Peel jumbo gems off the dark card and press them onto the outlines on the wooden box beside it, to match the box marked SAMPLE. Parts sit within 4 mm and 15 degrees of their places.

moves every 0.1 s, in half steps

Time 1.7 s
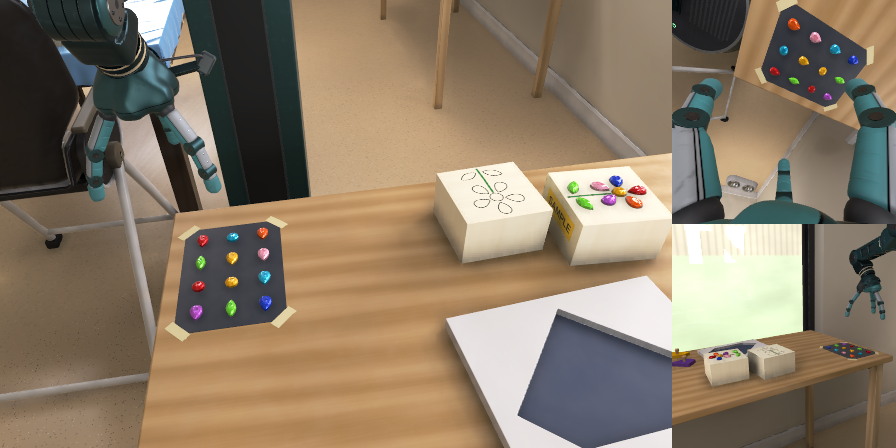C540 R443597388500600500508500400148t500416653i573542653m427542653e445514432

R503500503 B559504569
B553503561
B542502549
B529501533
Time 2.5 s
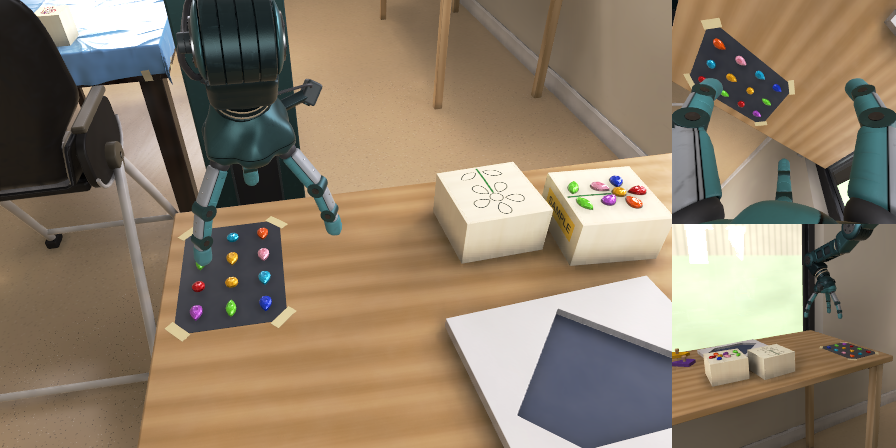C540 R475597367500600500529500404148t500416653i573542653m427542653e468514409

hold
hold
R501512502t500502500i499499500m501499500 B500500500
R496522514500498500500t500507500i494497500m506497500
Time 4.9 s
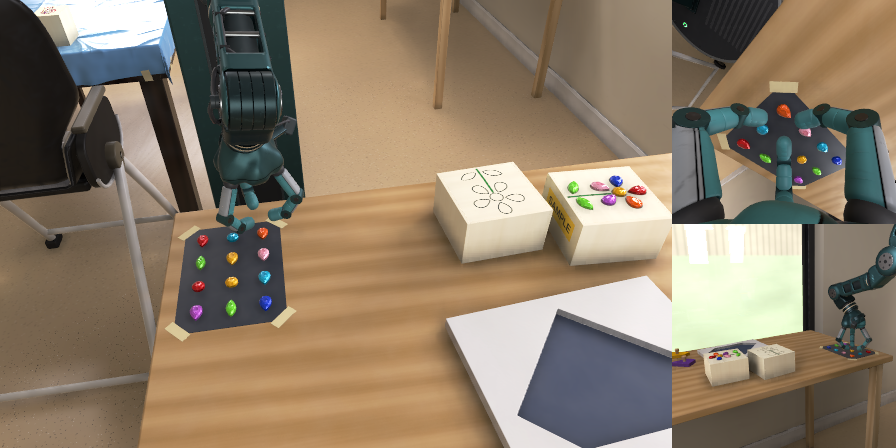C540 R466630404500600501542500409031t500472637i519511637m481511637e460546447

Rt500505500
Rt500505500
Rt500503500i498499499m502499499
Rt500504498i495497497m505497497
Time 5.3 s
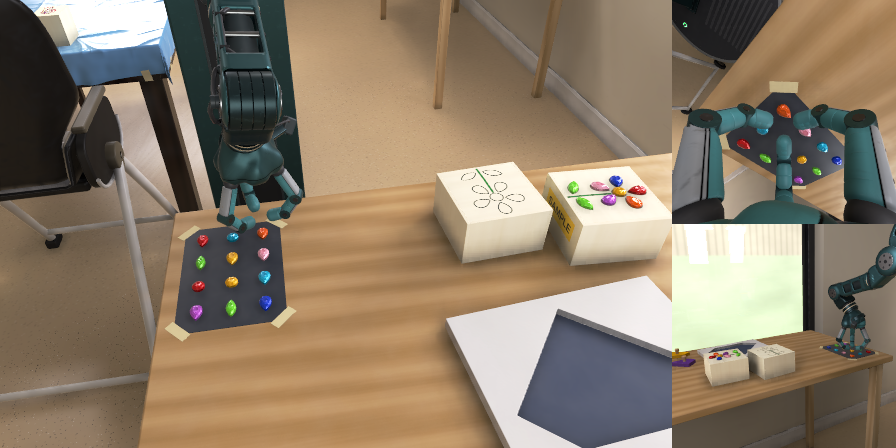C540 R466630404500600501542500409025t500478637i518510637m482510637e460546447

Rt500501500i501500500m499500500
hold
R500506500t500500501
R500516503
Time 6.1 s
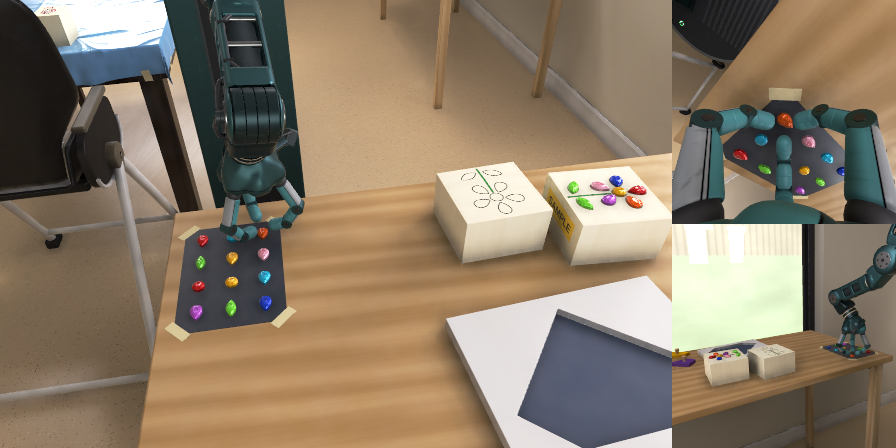C540 R466636404500600500542500409025t500479637i518511636m482510636e461544444

R500518500
R500514500
R500510500
hold
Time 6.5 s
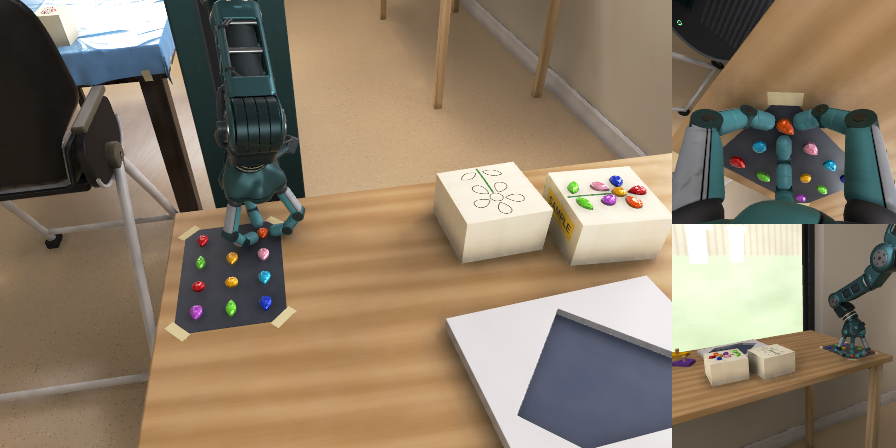C540 R466639404500600500542500409024t500480636i518510636m482510636e462543441

Ri500500501
Rt500499501m500500501
hold
R500504500
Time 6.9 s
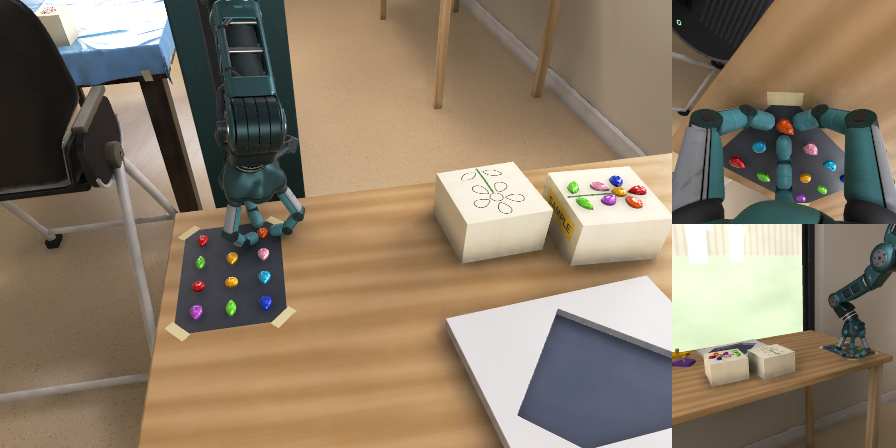C540 R466639404500600500542500409024t500479636i518510636m482510636e462543441

R500500500
Rt500504501i497498501m504498501
Ri496498500
Rt500505500m504497500
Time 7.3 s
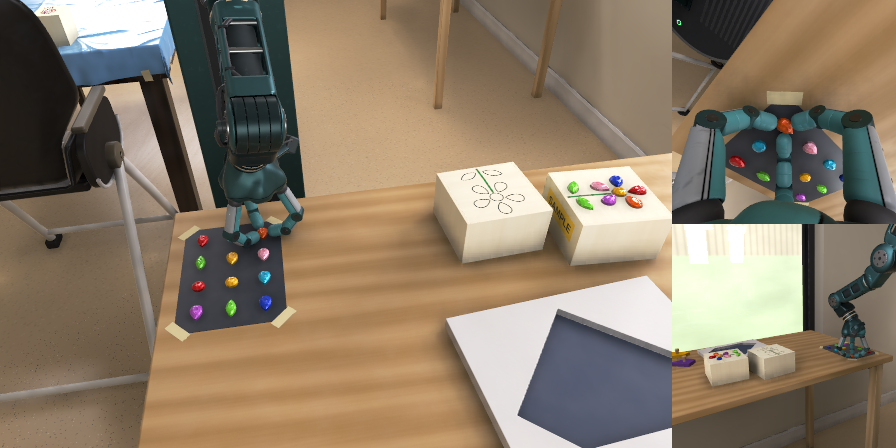C540 R466638404500600500542500409019t500482636i516509636m485509637e462543441

Rt500504500i496498500m505497500
Rt500504500i496498500
Rt500499500i496498500m499500500
Rt500501499i498499499m502499498
Rt500502497i496498496m505497496
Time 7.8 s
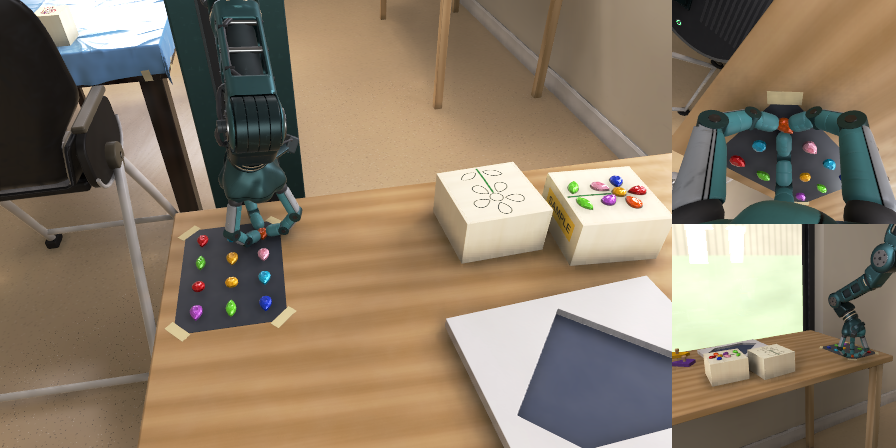C540 R466638404500600500542500409014t500484637i513507637m486508637e462543441

Rt500503498i497498497
hold
R498504501
hold
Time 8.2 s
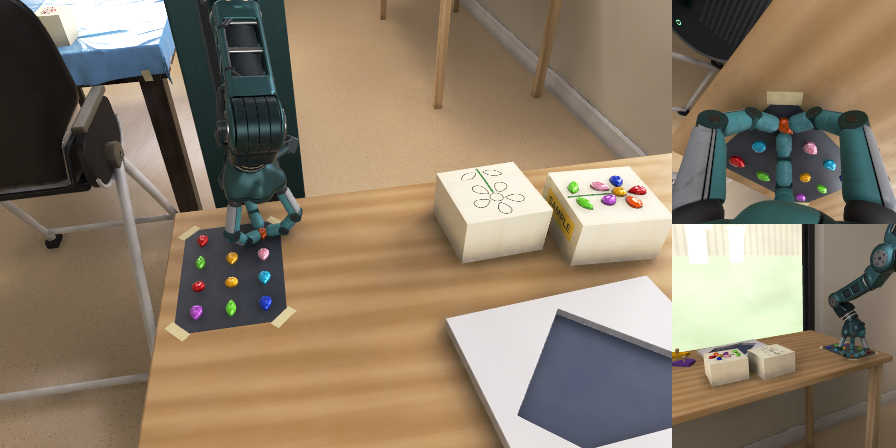C540 R466638404500600500542500409014t500485636i513507636m486508636e462543441

hold
R498502501
hold
R498500501
R498498501
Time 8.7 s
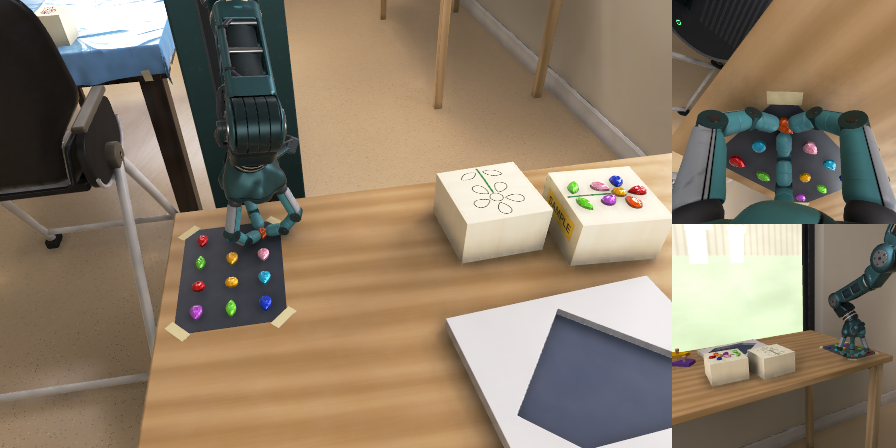C540 R466638404500600500542500409014t500485636i513507636m487508636e462543441

R500496500
R502490499i496498498m505497497
R504474489496498498500t500502499m504497498
R508456481489496496500
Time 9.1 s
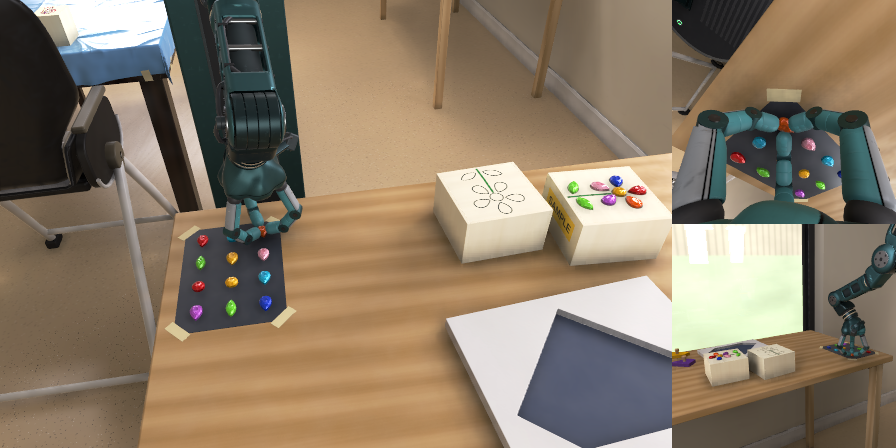C540 R466636403500600499543499410013t500485636i513507636m487507636e461544443

R519438466481490495500
R533424452475482495500m504497496
R554422443472470495500t500503498i495497497m505497496
R571426441473458496500m505496496
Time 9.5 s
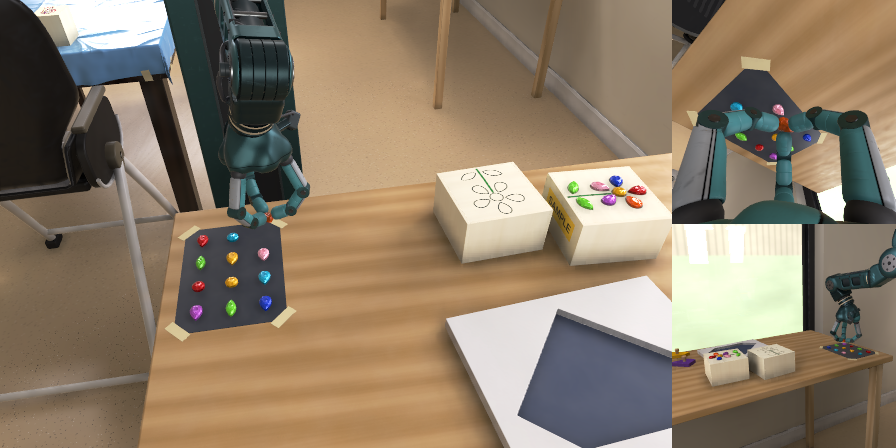C540 R472621394505598483553483417013t500484636i513507636m488507636e462547451

R590434452477448498500i495497496
R600440464483442501500t500502499i497498498m503497498
R607448482491438505500
R609454493496434508500
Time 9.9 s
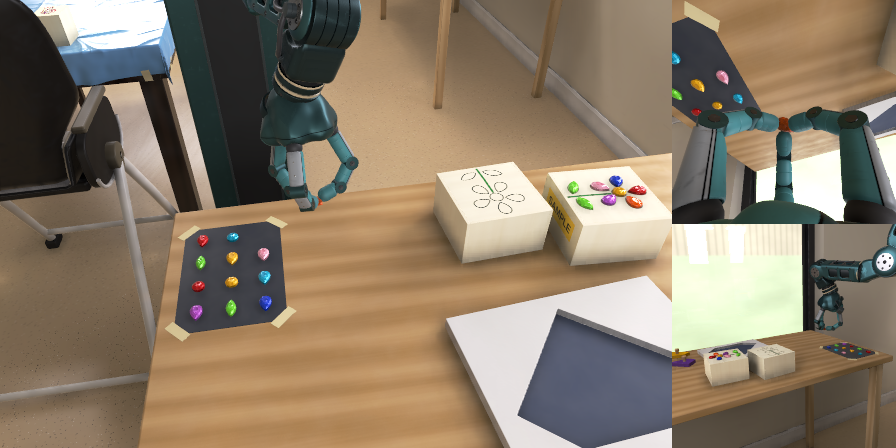C540 R492609386513596475581475447013t500484636i513507636m488507636e469546450

R612460506500430513500
R609462516506430516500
R607464526510430518500
R605462530512430521500
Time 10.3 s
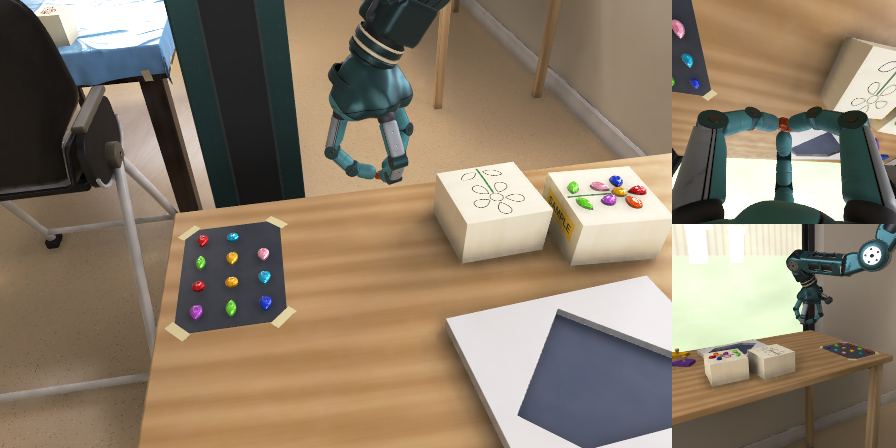C540 R515601389513598485599486492013t500484636i513507636m488507636e482541446

R605458533512430521500
R604452531512430521500
R599442522511434517500
R593430512509438511500
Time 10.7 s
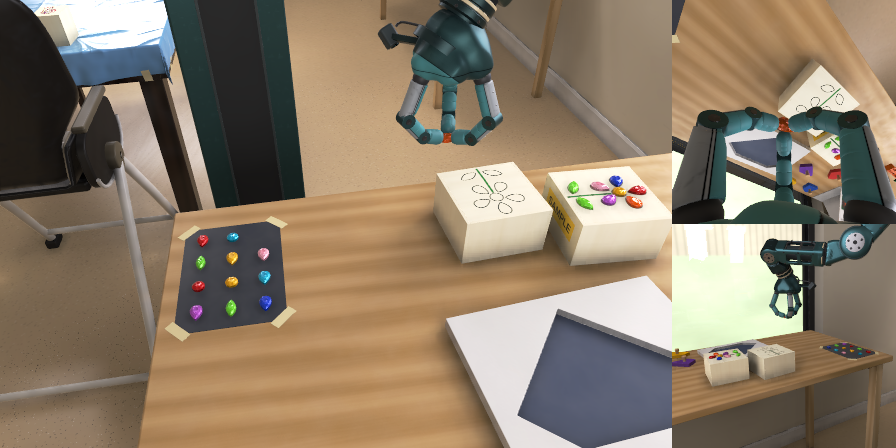C540 R536591395502600497592499540013t500484636i513507636m488507636e499531444

R573422504504450505500
R551422499501466502500
R526434500500482500500i497497497m503497497
R510452500i497497497m503497497
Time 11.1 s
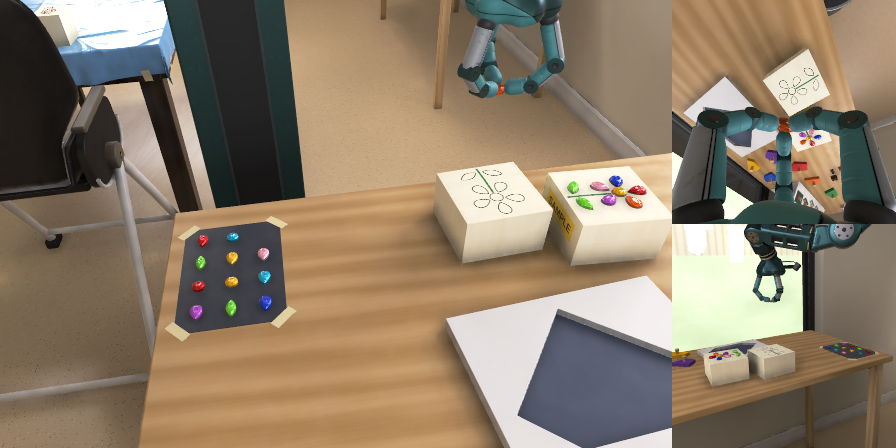C540 R547577396500600499579501562013t500484636i513507636m488507636e507524444

R500476500
Ri497497498m503497498
Ri497497498m503497498
R500502500t500503498i497497498m502497498
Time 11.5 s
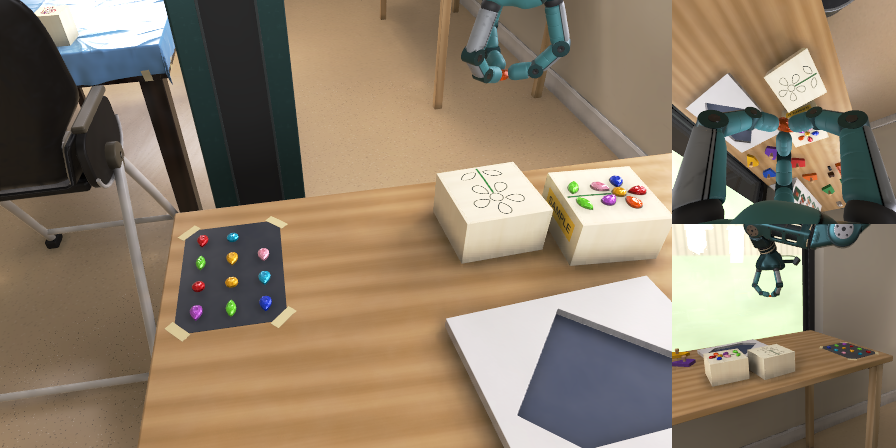C540 R548573396500600499578500563013t500484636i513507636m488507636e507524444

Ri497497498m502497498
Ri497497498m502497498
R500502500i497497498m502497498
R500512500i497497498m502497498e502510499
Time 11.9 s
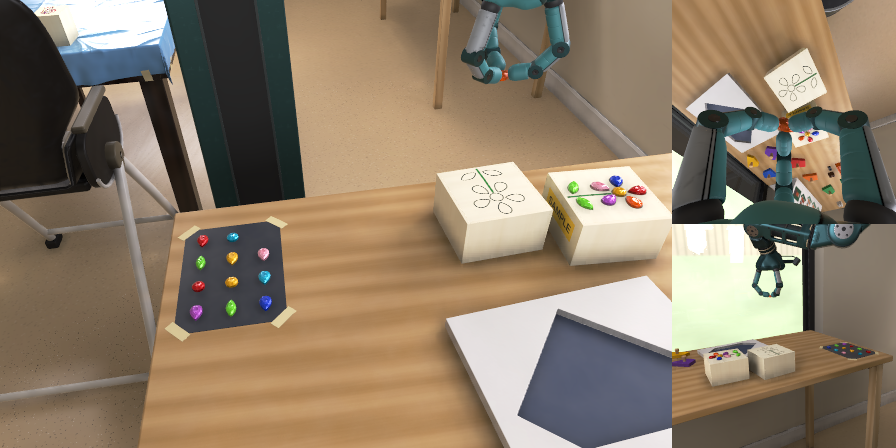C540 R548573396500600499578500563013t500484636i513507636m488507636e507524444

R500526500i497497498m502497498e502524499
R500538500i497497497m502497498e502536499
R500548500i497497497m502497498e500540500
R500550500i497497497m502497498e500540500
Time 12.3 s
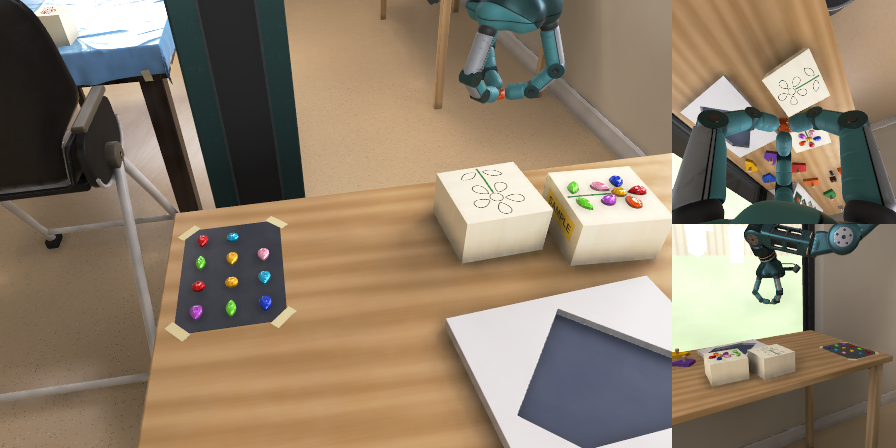C540 R548580396500600499578500563013t500484636i513507636m488507636e507530444

R500542500i497497498m502497498e502540499
R500538500i497497498m502497498e502540499
R500540500i497497498m502497498e502540499
R500540500i497497498m502497498e502540499
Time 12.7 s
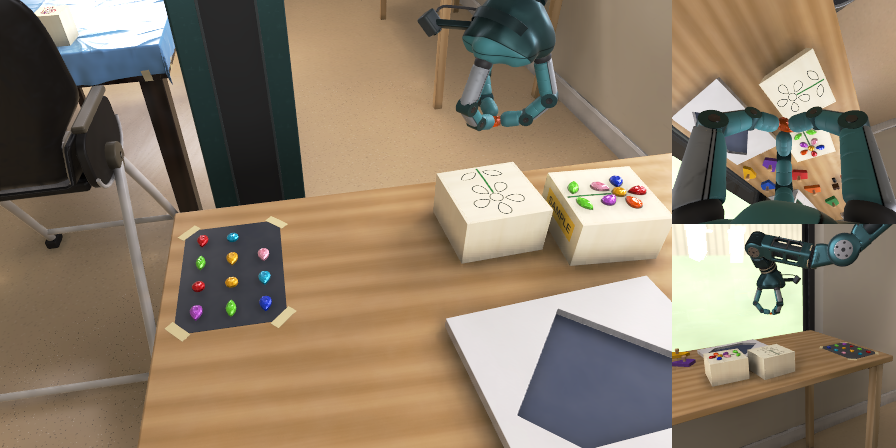C540 R548589396500600499578500563013t500484636i513507636m488507636e507538444

R500540500i497497498m502497498e502540499
R500538500i497496498m502497498e502540499
R500540500i497496498m502497498e502540499
R500540500i497496497m502497498e502540499
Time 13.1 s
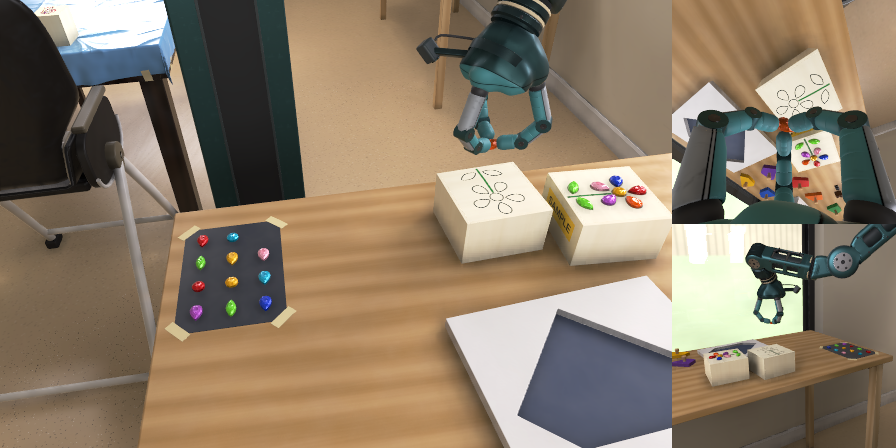C540 R548597396500600499578500563013t500484636i513507636m488507636e507546444

R500540500i497496497m502497498e502540499
R500538500i497496497m502497498e500540500
R498538501i498496497m502497498e500540500
R498538501i498496497m502497498e500540500
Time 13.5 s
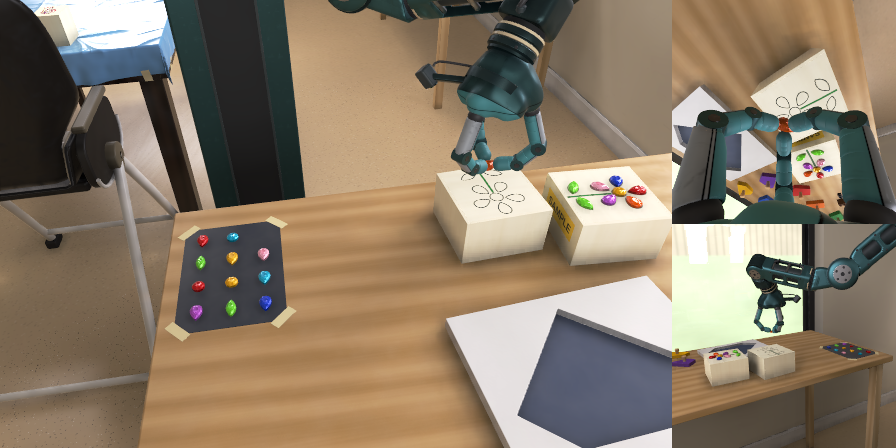C540 R548606396500600499578500563013t500484636i513507636m488507636e507555444

R500536500i498496497m502497498e502538499
R500530500i498496498m502497498e503538497
R499518498i498496498m502497498e503530497
Ri498496498m502497498
